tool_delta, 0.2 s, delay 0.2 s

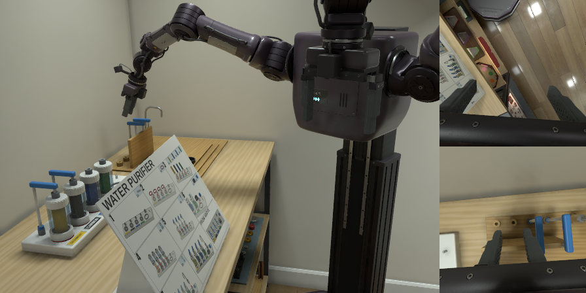R -366 372 1553, -36 93 9, 23 0 97, 32. L 198 185 683, 0 100 0, 68 0 -73, 110. Base. Camera 1363, -1 32 95, 100 2 0

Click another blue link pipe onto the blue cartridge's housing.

R500500500 L500500500500500500500 B456468499
